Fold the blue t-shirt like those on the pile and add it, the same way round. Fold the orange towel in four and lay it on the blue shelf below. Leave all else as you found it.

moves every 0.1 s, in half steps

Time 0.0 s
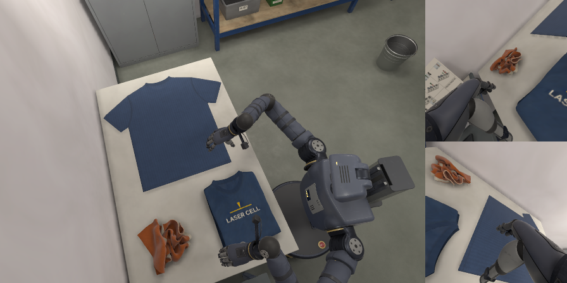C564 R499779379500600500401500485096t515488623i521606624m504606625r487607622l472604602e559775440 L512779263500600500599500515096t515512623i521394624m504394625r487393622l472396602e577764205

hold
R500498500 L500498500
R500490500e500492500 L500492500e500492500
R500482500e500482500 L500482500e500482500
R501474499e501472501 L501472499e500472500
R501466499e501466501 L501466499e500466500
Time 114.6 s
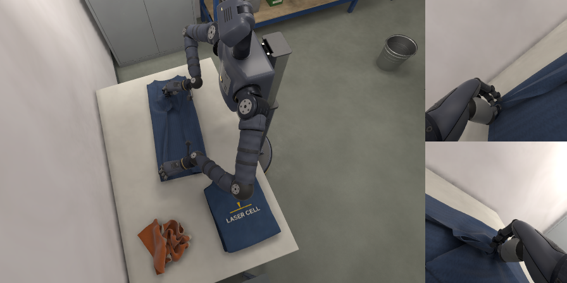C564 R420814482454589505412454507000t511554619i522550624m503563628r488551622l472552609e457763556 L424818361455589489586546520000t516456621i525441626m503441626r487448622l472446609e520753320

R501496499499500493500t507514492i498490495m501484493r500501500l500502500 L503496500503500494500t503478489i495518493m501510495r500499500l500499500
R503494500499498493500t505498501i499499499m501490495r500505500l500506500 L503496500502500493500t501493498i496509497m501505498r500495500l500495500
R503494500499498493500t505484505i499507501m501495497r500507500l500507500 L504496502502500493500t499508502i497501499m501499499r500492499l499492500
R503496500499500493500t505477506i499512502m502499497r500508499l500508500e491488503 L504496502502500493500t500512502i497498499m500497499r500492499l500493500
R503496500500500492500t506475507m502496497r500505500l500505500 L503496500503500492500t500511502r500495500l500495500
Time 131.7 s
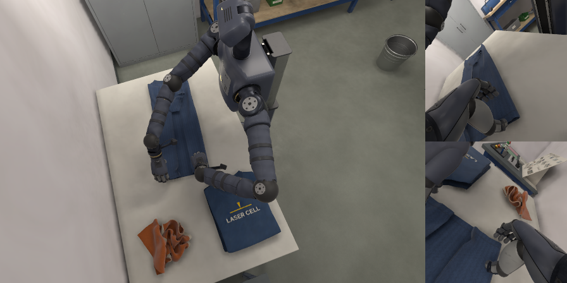C564 R426812359499600507522507403054t514512624i521581625m504581625r487582621l472584609e440747453 L475812370498600507522507403054t515488624i521418625m504418625r487418622l472416609e539727312

hold
hold
hold
R499500501 L500502500
R499504501
R499506501 L499502501
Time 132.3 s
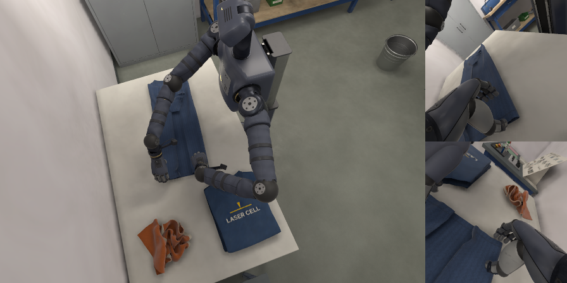C564 R426813359498600507522507403054t514512624i521581625m504581625r487582621l472584609e440748453 L475813370498600507522507403054t515488624i521418625m504418625r487418622l472416609e539727312

R500506500 L499502501
R500506500 L500502500
R501506501 L500502500
R501506501 L500502500
R500508500 L501502501
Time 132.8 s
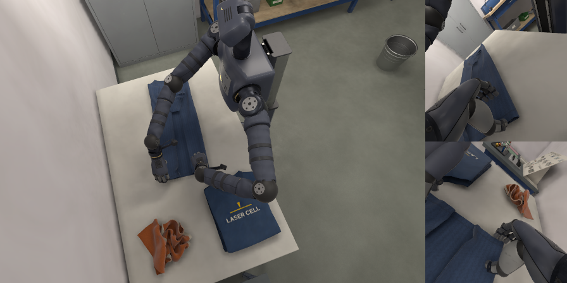C564 R426815359498600507522507403054t514512624i521581625m504581625r487582621l472584609e441748453 L475814370498600507522507403054t515488624i521418625m504418625r487418622l472416609e539727312

R500508500 L501502501
R501506501 L500502500
R501506501 L500502500
R500506500 L499502501
R499506501t501504500i500498500m500499500r500494500l500494500 L499502501t501497500i500501500m500501500r500502500l500502500
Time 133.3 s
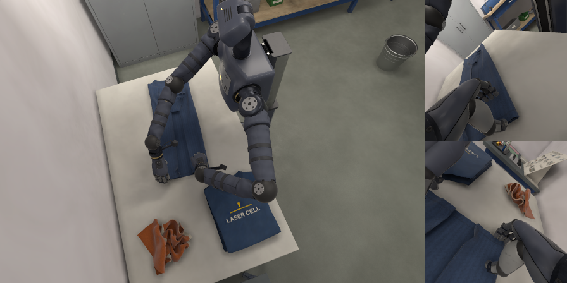C564 R426817359498600507522507403054t514512624i521581625m504581625r487582621l472584609e442749452 L475814370498600507522507403054t515488624i521418625m504418625r487418622l472416609e538728312

R498506504t501509499i500496500m500498499 L500504503t501491500i500504500m500502500
Rt500503500i500499500m500499500l500495500 Lt500498500i500501500m500501500r500504500l500504500
R500502506t500510499i500494500m500496500r500497500l500497500 L498500504t500490499i500506500m500504500
R500502506t500501500i500497500m500497500r500499500l500499500 L498500504t500499500i500503500r500503500
R500500506i500499500m500499500r500498500l500499500 L500500506t500499500i500501500m500501500r500503500l500503500
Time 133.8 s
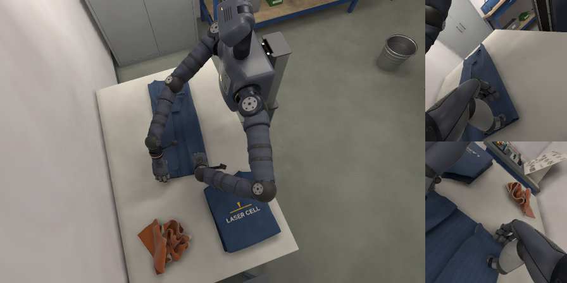C564 R426818361498600507522507403040t515521624i521576625m504577625r487575621l472577609e441750454 L475815371498600507522507403041t515480624i521424625m504423625r487423622l472420609e537728312

R498500504t501508499i500495500m500497500r500497500l500497500 L500500506t501490498i500506499m500503499r500504500l500505500
R497500506t500501500i500497500r500498500l500498500 L498498504t500499500i500503500m500503500l500502500
R500500506t500501501i500496500m500495500r500497500l500497500 L498498504t500499501i500504500m500504500r500505500l500504500
R500500506i500498500m500495500 Li500502501m500504501
R498502504t500502500i500496500m500495500r500496500l500496500 L498500504t500498500i500504500m500504500r500504500l500505500
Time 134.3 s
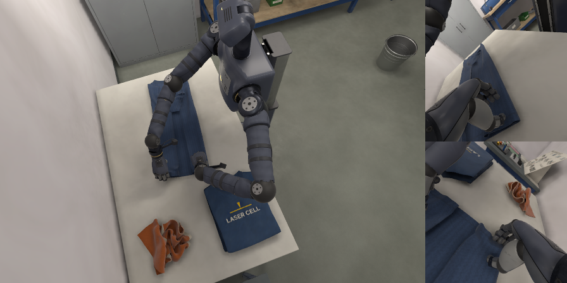C564 R426818362498600507522507403033t515523624i521571625m504572625r487571621l472573609e440750455 L474815372498600507522507403034t515477624i521429625m504428625r487429622l472427609e537728312

R498502504t500501500i500499500m500498500r500496500 L498500504t500497500i500504500m500505500
R500500506t500511498i500495499m500498499r500496500l501496500 L500500506t500496500i500505500m500505500r500504500l500504500
R500500506t502524493i500488497m500495498r500497500 Lt500499500i500501500m500501500
R497502506t504535486i499482495m500491497l500497500 L498500504t501489497i500506498m500503499r500504500l500504500
R497506506t503527487i499484495m500491498r500497500l500497500 L498498504t500498500i500503500m500503500r500503500
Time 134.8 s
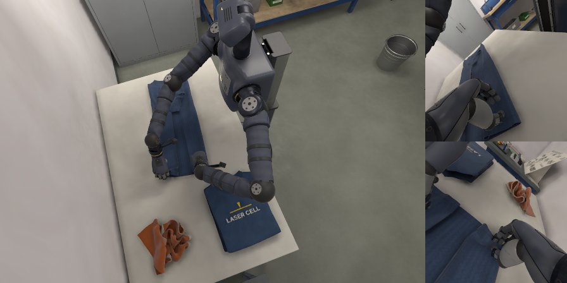C564 R425819363498600507522507403000t517547618i521560623m504564623r487566621l472568609e440751457 L474815373498600507522507403019t516469623i521436624m504433625r487435622l472432609e536729312

R500506506t502517492i499488496m500492499r500496500l500496500 L498498504t499498501i500503501m500504501r500504500l500505500
R500506506t502515493i500486495m500494499r500495500l500496500 Li500502501m500504501
R500506506t502516493i500484495m500494499r500496500l500496500 L500500506t499497501i500505500m500505500r500504500l501504500
R500506506t502516491i500483494m500494498r500496500l500496500 L500500506t500497500i500503500m500503500
R498506507t502517491i499482494m501493498r500497500l500496500 Lt501488496i500507498m500504498r500505500l500504500
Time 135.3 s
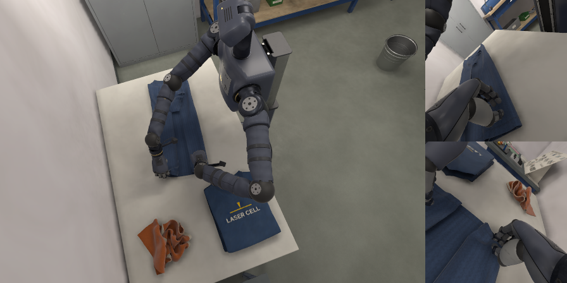C564 R425819364498600506522507403000t517549618i521561624m504559623r487559621l472561609e439752458 L474814374498600507522507403012t515467625i521440625m504439626r487440622l473438609e536729312

R498506507t502518490i499481493r500497500 L498500504t500496500i500503500m500504500r500503500
R498506507m500493498l500498500 Lt500498500i500504500m500505500r500505500l500506500
R497508508t502519490i498481493m500493498r500498500l500498500 L498500504t500500502i500503501r500505500l500506500
Rm500493498 Lt500497500i500505500m500505500r500505500l500505500
R498506504t502520489i499480492r500499500l500498500 Lt500496500i500505500m500505500r500504500
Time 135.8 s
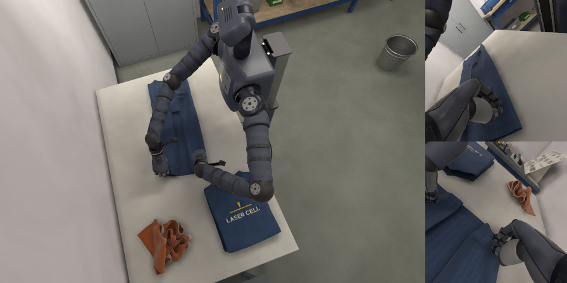C564 R425819365498600506522506403000t516549619i520560625m504558624r487556621l472558609e438752459 L474814375498600506522507403000t515461624i521447626m504446625r487447622l472446610e535729312

Rt503521489m500493498r500499500 L500502500t500495500i500503500m500502500
Rr500498500 L500504500t501489496i500506497m500502498
Rt501521488i497479492m501492497l500499500 Lt503476490i499514494m501506497
Rt501521488l500498500 L500502500t503473487i498516493m501507497
Rt501522488m501492497r500499500 Lt502484494i498511496m500504499
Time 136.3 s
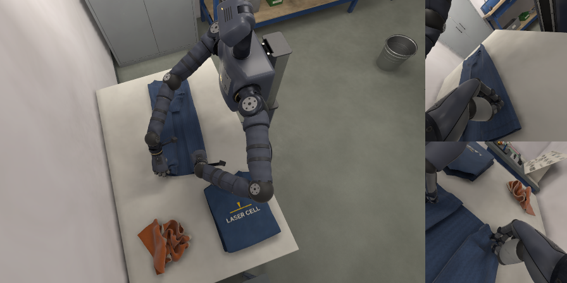C564 R425819365498600506522506403000t519549619i526558625m505556624r487554621l472555609e438752459 L474815375498600506522507403000t515452622i525452625m505449625r487449622l472447609e535729312

Rr500499500 L497502500t501495498i497505498m499501500
Ri494480491m500492496 Lt500504501i497499500m499500500
Rt501522487m500491496r500499500l500499500 Lt501503500
hold
Li500501500
Lt501501500
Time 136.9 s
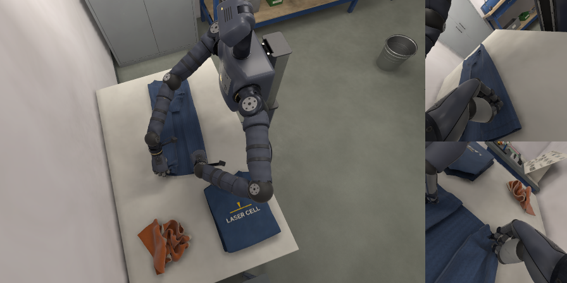C564 R425819365498600506522507403000t518550619i528557625m504556624r487552621l472554609e438752459 L474815375498600507522507403000t513455622i522450625m503449625r487449622l472447609e535729312

Ri492481492
Lt501501500
Ri494480491 Lt501501500
Ri498478490r500499500 L500500500i500499500
Li500499500
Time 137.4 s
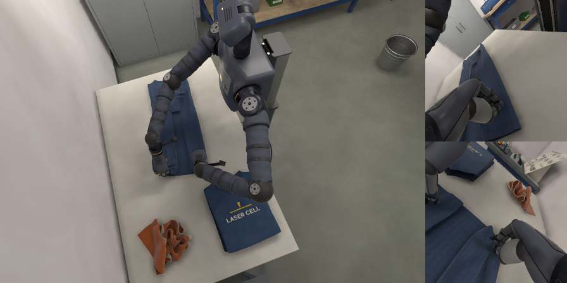C564 R425819365498600506522507403000t514551619i518559626m503556624r487552621l472554609e438752459 L474815375498600506522507403000t513455622i522450625m503449625r487449622l472447609e535729312

Lt501501500
hold
hold
L500498497i501501500
L500496494t500502500i501499500m500499500r500499500l500499500
L500496494t500507502i500495501m500495501r500495500l500495500
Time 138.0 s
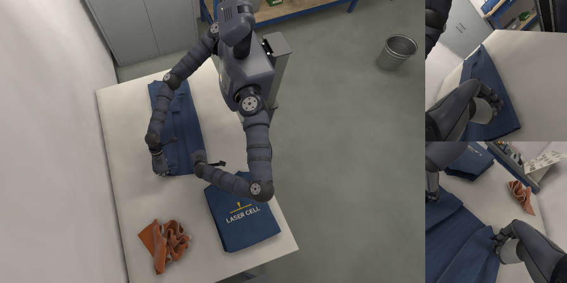C564 R425819365498600506522507403000t514551619i519559626m503557625r487551621l472554609e438752459 L474815374498600507522507403000t513457622i524449626m503448625r487449622l472446609e535729312

L500498494t500510502i500492501m500493501r500493500l500495500
L500498494t500513501i500487501m500490500r500489500l500493500
L500498494t500506501i499494500m500496500r500495500
L500498494t501507500i499493499m500493500r500493500l500493500
L500498494i499497499l500494500
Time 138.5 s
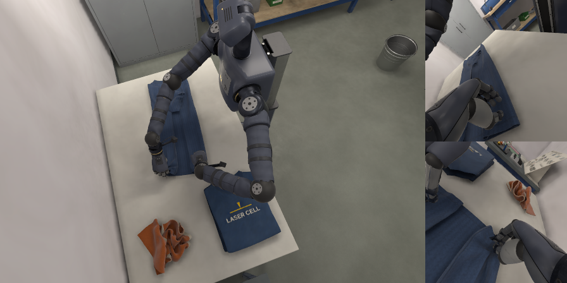C564 R425819365498600506522507403000t514551619i519559626m503557625r487551621l472554609e438752459 L474814373498600506522507403019t514470624i522436626m503437626r487437622l472436609e537728312

L500500494501500499500t501506501i499495500m501494500r500494500l500493500
L499500496
L499500496t501504501i499496500m500496500r500495500l500495500
L500500494m500497500
L503500494t500504500i500496500m500495500r500495500l500495500
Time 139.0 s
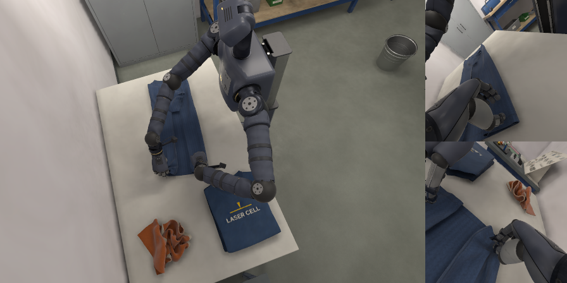C564 R425819365498600506522507403000t514551619i519559626m503557625r487551621l472554609e438752459 L474814372498600507522507403031t515476625i521430626m504430626r487430622l472428610e537728312

L502500496t500502500i500498500m500498500r500498500l500497500
L500500494t500505500i500495500m500495500r500496500l500495500
L500502494t500502500i500497500m500498500r500498500l501498500
L500502494t500506500i500494500m500494500r500494500l501495500
L500502494t500502500i500498500m500498500r500498500l500498500
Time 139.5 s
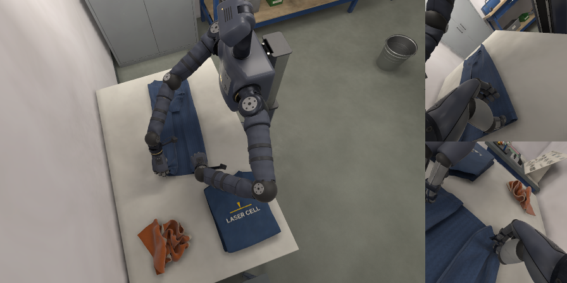C564 R425819365498600506522507403000t514551619i519559626m503557625r487551621l472554609e438752459 L475814370498600507522507403043t515482625i521424626m504424626r487423622l473421610e538728312

L500504494t500506500i500495500m500494500r500494500l500494500
L499506496t500503500i500498500m500498500r500498500l500498500
L500506497t500505500i500496500m500496500r500495500l500496500
L500504497
L499506499
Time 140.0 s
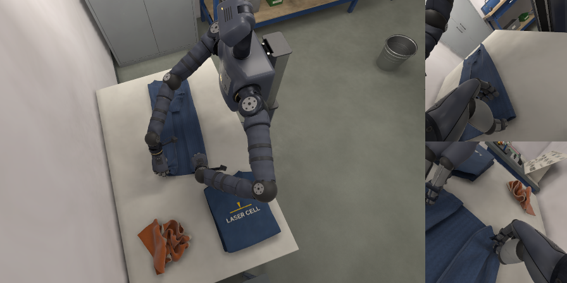C564 R425819365498600506522507403000t514551619i519559626m503557625r487551621l472554609e438752459 L475815369499600507522507403054t515488625i521419626m504419626r487418622l472416610e538728312

L500508500
L500510500
L499510499
L499512499
L500512500
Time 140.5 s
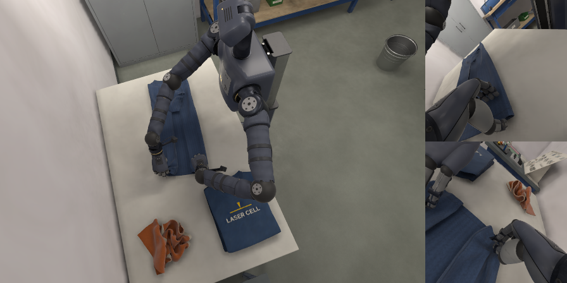C564 R425819365498600506522507403000t514551619i519559626m503557625r487551621l472554609e438752459 L475818369499600507522507403054t515488625i521419626m504419626r487417622l472416610e537729312

hold
L499502501
hold
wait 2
L500502500
L500504500
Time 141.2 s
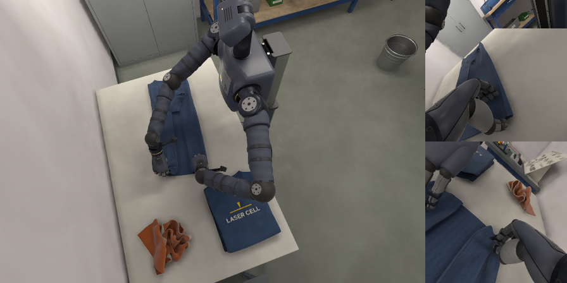C564 R425819365498600506522507403000t514551619i519559626m503557625r487551621l472554609e438752459 L475819370499600507522507403054t515488625i521419626m504419626r487417622l472416610e537730312

hold
L499502499
L499504499
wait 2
L500504500
hold
Lm500499499
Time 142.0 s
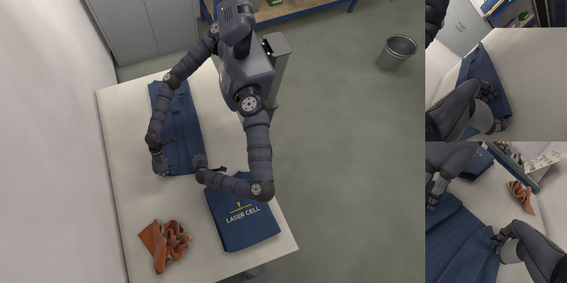C564 R425819365498600506522507403000t514551619i519559626m503557625r487551621l472554609e438752459 L475819370498600507522507403055t514489625i521419626m504418625r487417622l472416610e536730312

L500506500t501500499
Lt501498500m500501500r500504500l500502500
L499504501t501492499i500504499m500502500r500507500l500506500
L497504503t501483499i500508499m500505500
L498504504t502471495i499514498m500508499l500504499
L500504503t503467491i499518497m500511498r500504500l500504500
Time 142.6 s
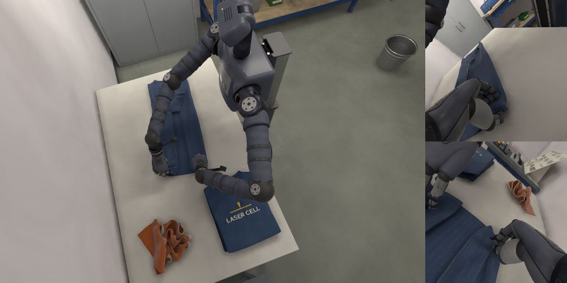C564 R425819365498600506522507403000t514551619i519559626m503557625r487551621l472554609e438752459 L475820370499600507522507403024t516466621i521429625m504425624r487424622l472423609e536730312

L500504503t502479493i500515497m500510498r500507500l500507500
L499504501t501493498i500509498m500507499r500507500l500507500
L499504501t499505503i500503500m500502501r500503500l500503500
L499504501t498514505i500498501m500499502
L498504504t498519505i500494502m500497502r500498500l500498500
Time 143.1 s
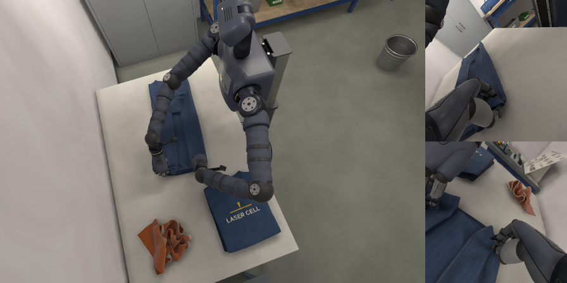C564 R425819365498600506522507403000t514551619i519559626m503557625r487551621l472554609e438752459 L475820371498600507522507403015t516465622i521436624m504433624r487431622l472429609e535731312

L498504504t499514504i500495502m500499502r500501500l500501500
L498504504l500501500
Lt500502501i500500501m500502501r500504500l500503500
L499506501t501494499i500504500m500501500r500506500l500506500
L498506504t502484496i500509498m500504499l500506500
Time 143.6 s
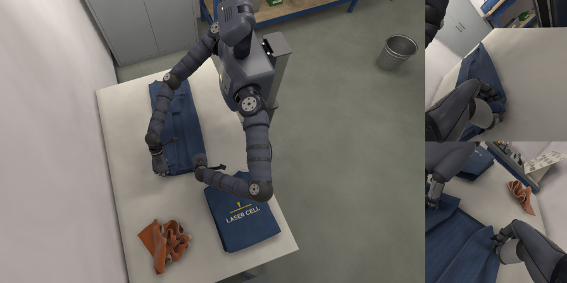C564 R425819365498600506522507403000t514551619i519559626m503557625r487551621l472554609e438752459 L474820372498600507522507403019t515469623i521435625m504434625r487435622l472433609e535731312

Lt503474491i500514496m500507498r500504500l500505500
L499504501t503474489i500515495m500508498r500503500
L499504501t502479490i499514495m500507498r500503500l500503500
L500504503t502479490i499515495m501507498r500503500
L498504504t502477488i499516494m501508497l500503500
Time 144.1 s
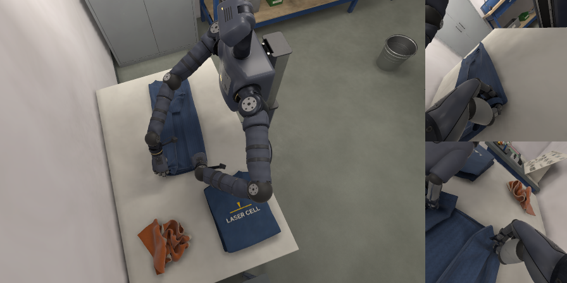C564 R425819365498600506522507403000t514551619i519559626m503557625r487551621l472554609e438752459 L474820373498600507522508403002t517456621i520440624m504439624r487440622l472438609e534731312

Li500517493m500508497r500503500
L497504503t503476487i500518493m500509497l501502500
L498504504
L498506504r501502499l500501500
L500506503t502475487i498519493m500509497r501502499l500501500
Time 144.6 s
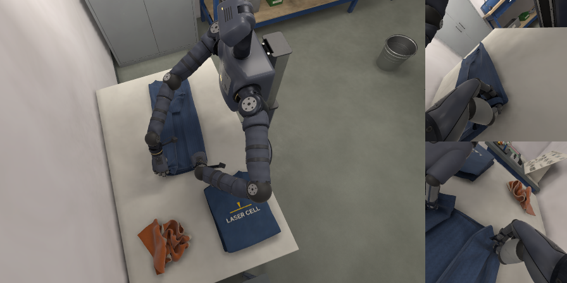C564 R425819365498600506522507403000t514551619i519559626m503557625r487551621l472554609e438752459 L474820374498600507522508403002t517456621i522440625m504439624r487442622l472441609e533731312

L499504501
L500504500m501509496r500503500l500501500
Lt503474486i499520492m501510496l500502500
hold
hold
Lr500502499
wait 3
R500494503 L499492499499500499500
R500480503 L499480501496500498500
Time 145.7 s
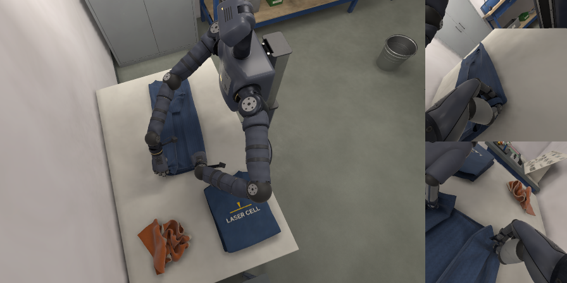C564 R425819366498600507522507403000t514551619i519559626m503557625r487551621l472554609e438752460 L474819375499600507522507403001t516456621i519440625m504440625r487444622l472443609e534731312

R497472503499500499500 L497470503t503473486
R498466504 L500466506497500500500m501510496
R500462506 L500464508497500500500i501521491r500502500l500501500
R498462507 L497464508496500498500t504473485i501522491
R496462510497500500500 L497462508m500511495
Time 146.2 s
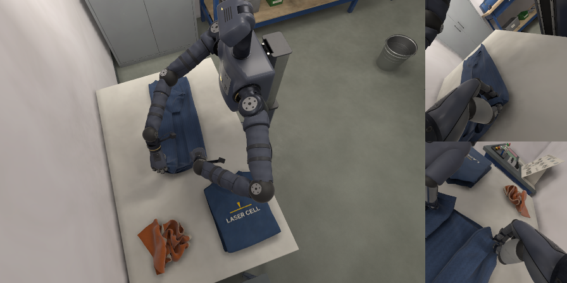C564 R425810367499600506522506403000t514551619i519559626m504557625r487551621l472554609e434748463 L473810376499600504522504403001t517456622i522439626m505440625r487444622l472444609e536728312

R497460511 L497460514497500500500
R498458516 L497458517496500498500m500512495r501502499
R498456518499500499500 L497456520496500498500
R494456522e478478529 L495456524496500498500
R494460522499500499500e480478528 L495460524r500502499l500501500
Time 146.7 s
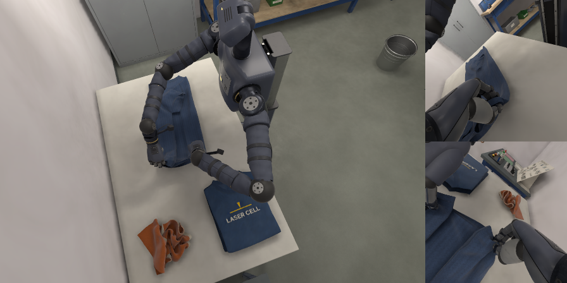C564 R423798371499600504522504403000t514551619i519559626m504557625r487551621l472554609e428743470 L473798380500600500522500403001t518456622i523440626m504440625r488445622l472444609e535726312

R497476514 L495474515
R500492506
L500500500500500500500
hold
hold
